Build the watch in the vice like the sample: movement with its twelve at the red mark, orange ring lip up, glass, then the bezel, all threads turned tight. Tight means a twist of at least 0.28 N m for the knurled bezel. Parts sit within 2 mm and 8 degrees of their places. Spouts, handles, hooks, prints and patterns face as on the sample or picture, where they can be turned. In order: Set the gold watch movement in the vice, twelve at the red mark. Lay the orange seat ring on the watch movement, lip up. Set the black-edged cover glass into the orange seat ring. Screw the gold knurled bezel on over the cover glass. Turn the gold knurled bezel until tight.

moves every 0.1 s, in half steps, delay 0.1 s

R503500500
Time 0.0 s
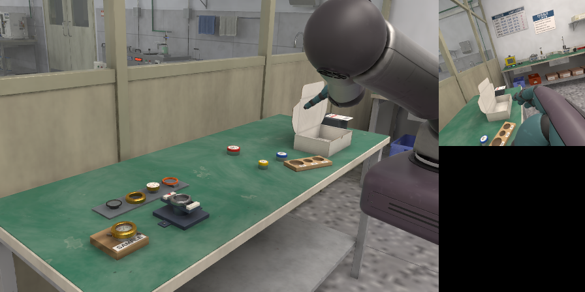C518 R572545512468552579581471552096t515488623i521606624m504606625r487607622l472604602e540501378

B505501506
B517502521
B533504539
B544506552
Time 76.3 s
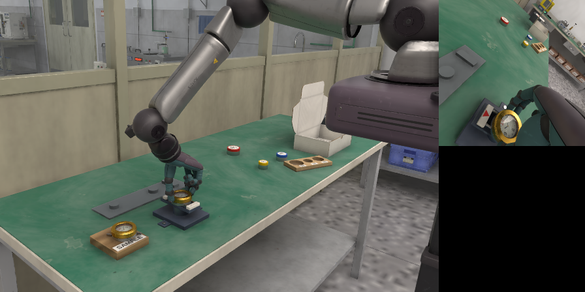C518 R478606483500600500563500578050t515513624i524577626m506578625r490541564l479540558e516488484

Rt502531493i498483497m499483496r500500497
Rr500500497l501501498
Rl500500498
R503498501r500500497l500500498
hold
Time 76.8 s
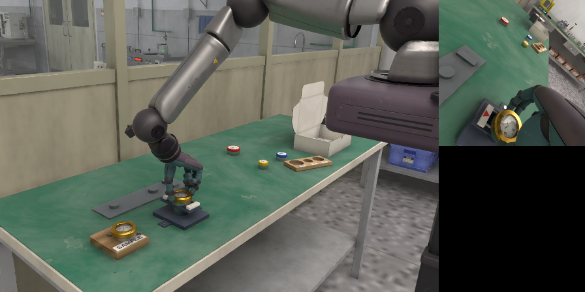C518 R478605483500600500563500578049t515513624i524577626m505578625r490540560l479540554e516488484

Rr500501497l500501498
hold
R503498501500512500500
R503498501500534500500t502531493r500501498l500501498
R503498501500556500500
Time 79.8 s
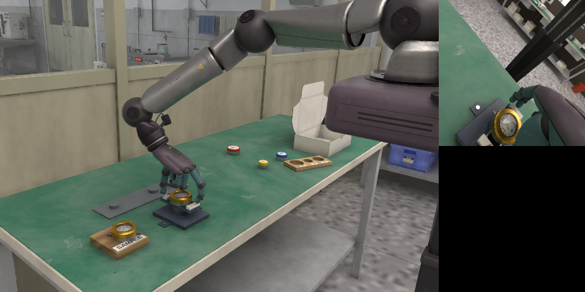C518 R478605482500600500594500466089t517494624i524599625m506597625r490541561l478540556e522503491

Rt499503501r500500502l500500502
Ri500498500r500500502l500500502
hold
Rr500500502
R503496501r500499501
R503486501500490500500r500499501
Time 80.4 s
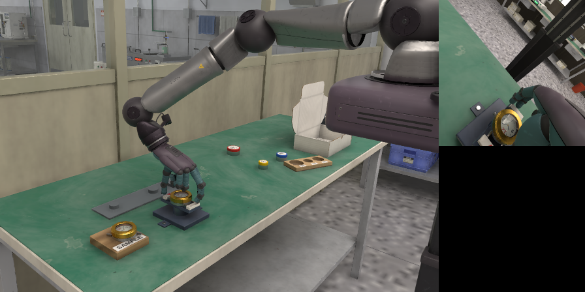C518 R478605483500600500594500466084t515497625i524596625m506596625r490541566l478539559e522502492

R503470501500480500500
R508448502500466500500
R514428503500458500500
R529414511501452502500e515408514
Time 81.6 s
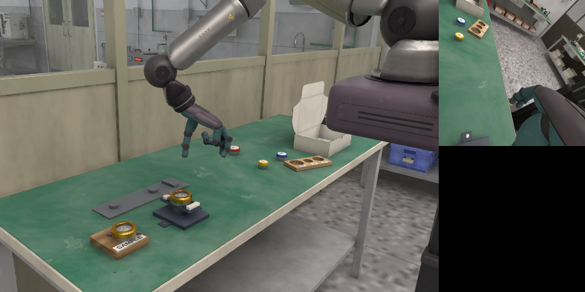C518 R493578488499600500597500525084t515497625i524596625m506596625r490540566l478539559e532470498

hold
R503500501500500500500
R504500499
hold
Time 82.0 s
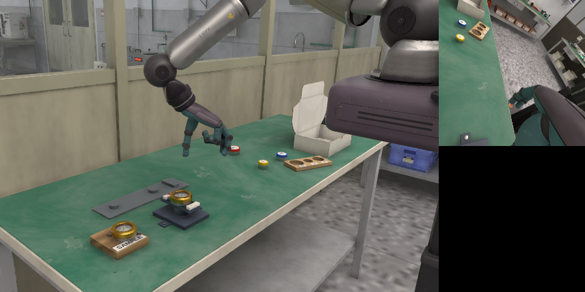C518 R493578488500600500597500526084t515497625i524596625m506596625r490540566l478539559e532471498

hold
hold
hold
hold
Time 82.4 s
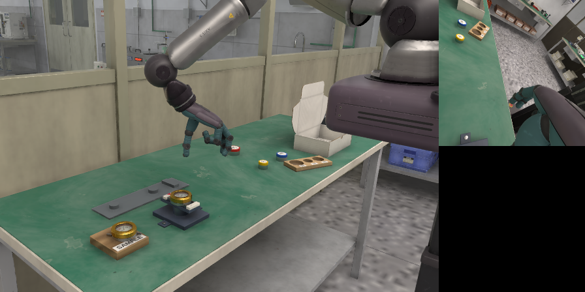C518 R493578488500600500597500525084t515497625i524596625m506596625r490540566l478539559e532470498

hold
hold
hold
hold
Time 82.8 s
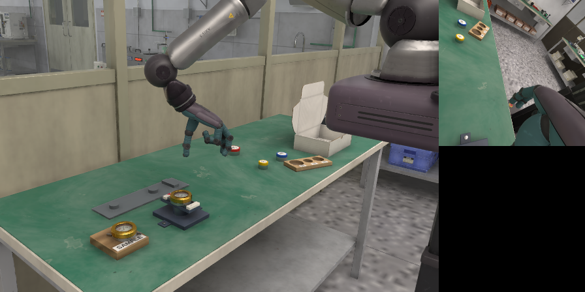C518 R493578488500600500597500525084t515497625i524596625m506596625r490540566l478539559e532470498

done
